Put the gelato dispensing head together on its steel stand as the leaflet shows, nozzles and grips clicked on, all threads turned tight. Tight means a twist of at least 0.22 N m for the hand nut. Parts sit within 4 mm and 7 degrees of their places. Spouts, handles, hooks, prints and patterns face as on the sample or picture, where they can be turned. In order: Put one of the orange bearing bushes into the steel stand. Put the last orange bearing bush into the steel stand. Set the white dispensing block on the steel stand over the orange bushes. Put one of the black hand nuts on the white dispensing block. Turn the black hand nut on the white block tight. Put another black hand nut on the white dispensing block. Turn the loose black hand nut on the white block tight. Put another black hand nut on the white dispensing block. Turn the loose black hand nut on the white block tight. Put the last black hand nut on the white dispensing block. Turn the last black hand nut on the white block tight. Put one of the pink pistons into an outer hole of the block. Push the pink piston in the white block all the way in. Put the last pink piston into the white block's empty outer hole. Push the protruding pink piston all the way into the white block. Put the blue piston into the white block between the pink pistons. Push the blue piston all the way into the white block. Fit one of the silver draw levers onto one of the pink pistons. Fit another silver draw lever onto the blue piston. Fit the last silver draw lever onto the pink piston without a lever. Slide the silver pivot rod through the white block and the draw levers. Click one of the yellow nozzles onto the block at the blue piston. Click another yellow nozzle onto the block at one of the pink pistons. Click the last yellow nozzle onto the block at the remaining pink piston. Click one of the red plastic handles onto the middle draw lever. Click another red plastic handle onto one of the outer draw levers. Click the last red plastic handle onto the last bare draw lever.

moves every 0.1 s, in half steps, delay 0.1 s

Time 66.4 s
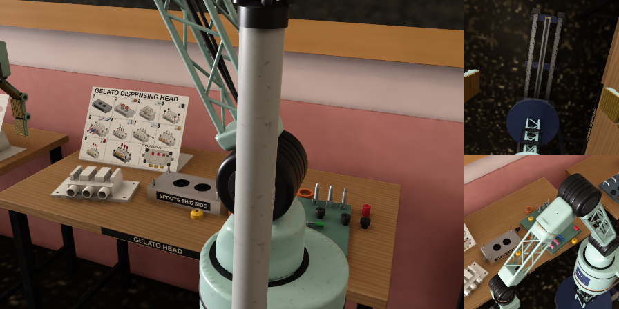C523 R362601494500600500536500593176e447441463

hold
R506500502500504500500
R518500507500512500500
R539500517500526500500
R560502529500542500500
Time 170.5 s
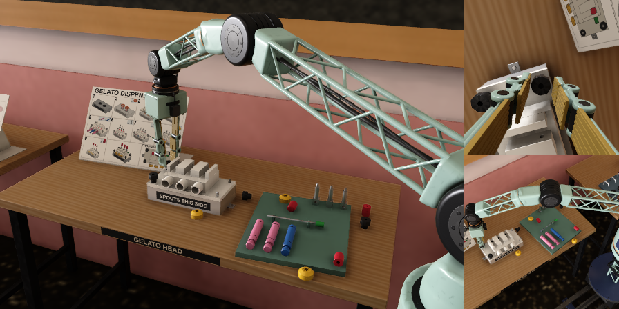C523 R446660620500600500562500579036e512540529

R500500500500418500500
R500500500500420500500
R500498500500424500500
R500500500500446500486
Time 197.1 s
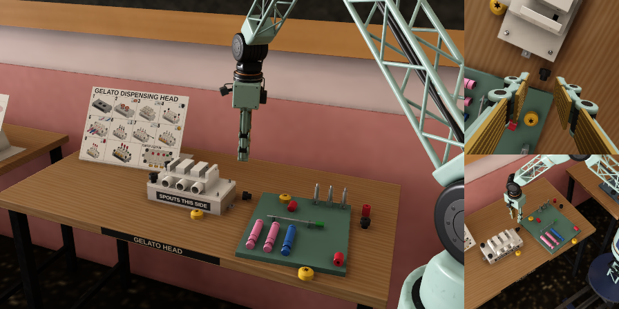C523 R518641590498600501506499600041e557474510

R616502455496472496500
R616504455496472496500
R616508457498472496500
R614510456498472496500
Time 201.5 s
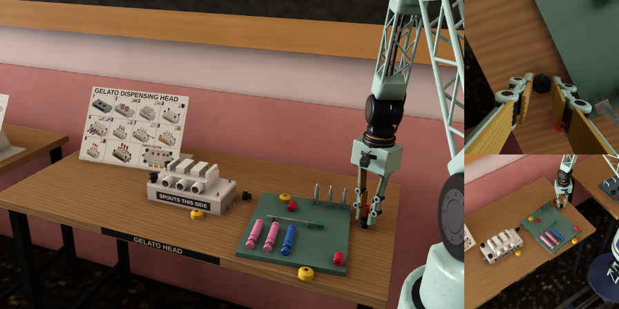C523 R607676554500600500436500577028e607476522

R488462501500496500500
R474462504500494500500
R443468508500486500500
R417476514500478500500
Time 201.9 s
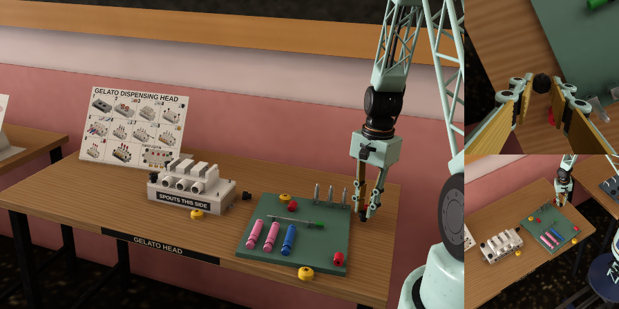C523 R605669554500600500434500575028e605472518

R394482518498474500500
R386482522498472500500
R382480521500470502500
R380480519502470504500
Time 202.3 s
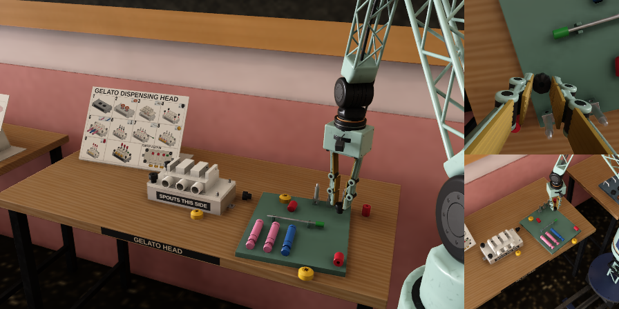C523 R581663559502600499420502560028e584470514

R382480519502470506500
R382478519500470506500
R382478519500470504500
R382480519500470504500
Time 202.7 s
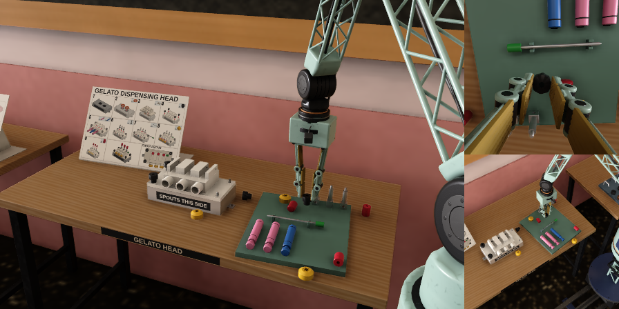C523 R555658563502600500408502540028e568470510

R382482519500470504500
R382480521500468504500
R380480521500468506500
R380480519500470506500
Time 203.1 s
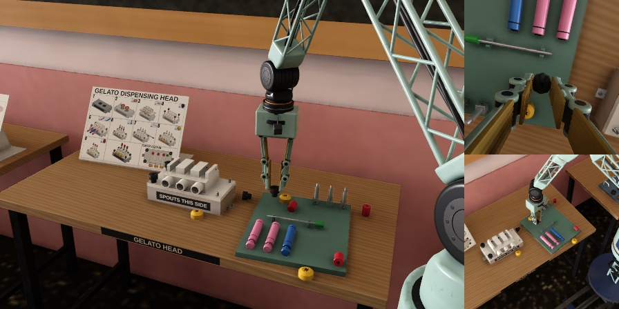C523 R530654567502600499402502517028e554472507

R382480521502470504500
R384480521502470504500
R392482518502474504500
R406488517500478504500
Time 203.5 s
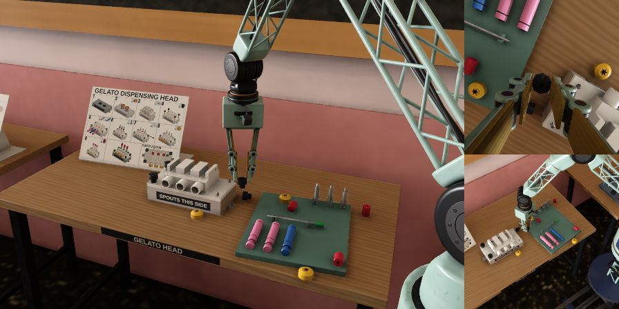C523 R505650571502600500400502495028e541476505

R433504513502482504500
R459524509502488506500
R484532503
R498530502
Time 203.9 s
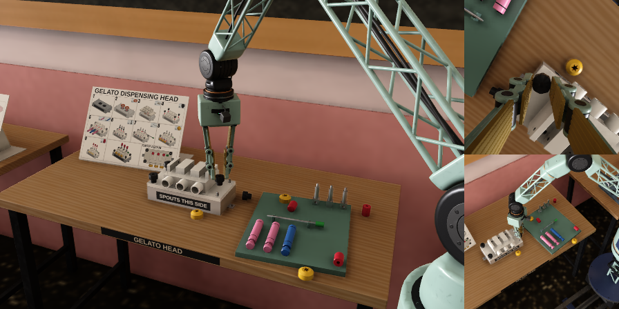C523 R491651573501600500401501484028e535481506

R502520502
hold
hold
hold
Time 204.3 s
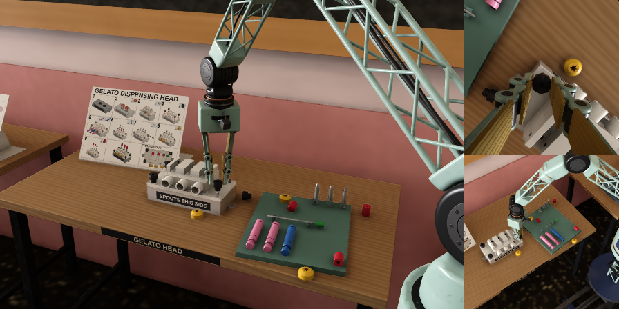C523 R491655573499600500401500484028e535482507

R500502500
R500506500500500498500
R500510500
R500512500
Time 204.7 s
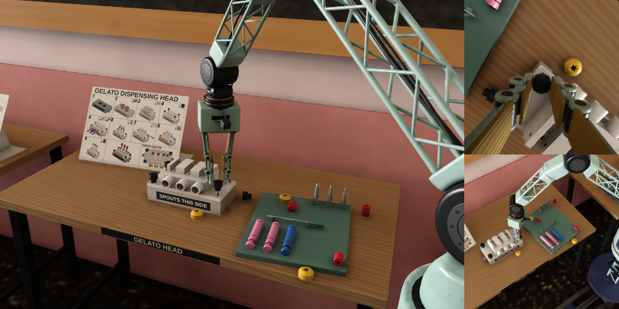C523 R492656573500600500401500484028e535483507

R502510502
R502510502
R500512500498500500500
R500512498
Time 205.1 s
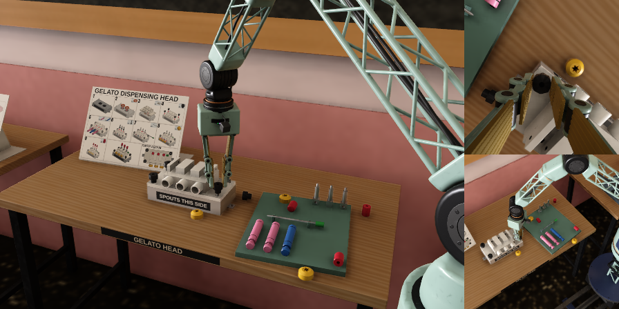C523 R492658574500600500401500484028e534485509

R500512500
R500508500
R500500500
hold
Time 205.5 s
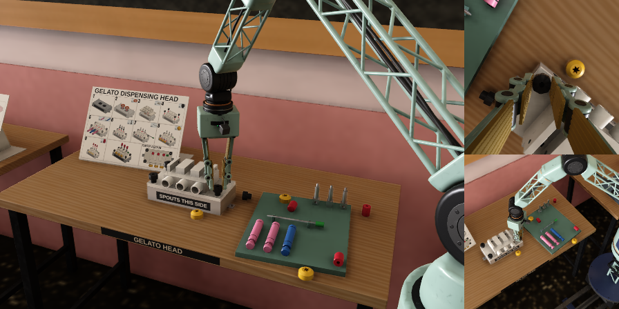C523 R491659574501600499401500484028e534486509

hold
hold
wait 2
R502500498502530500500
R502500498502560500500
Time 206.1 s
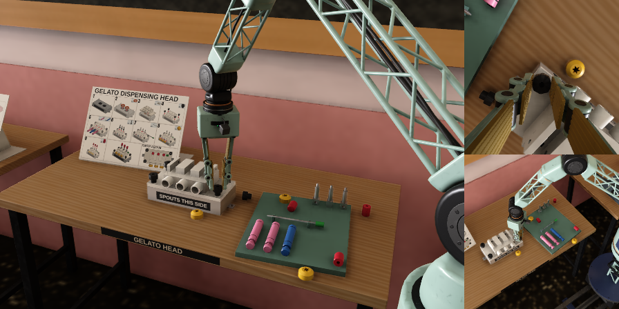C523 R491659574500600500400500492028e534486509

R500500498500574500500
R500500498500580500500
R500500498500582500500
R500500500500580500500
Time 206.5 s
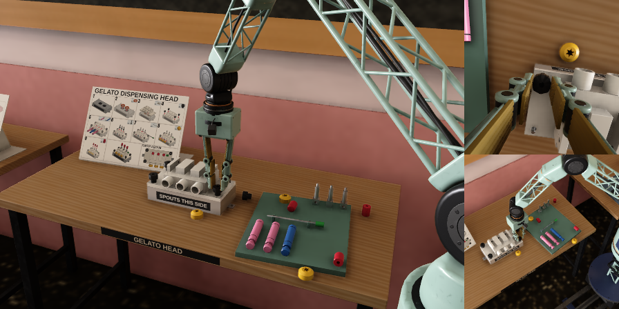C523 R492659573500600500413500549028e534485509

R500500500500580500500
R500500500500580500500
R500500500500580500500
R500500500500580500500
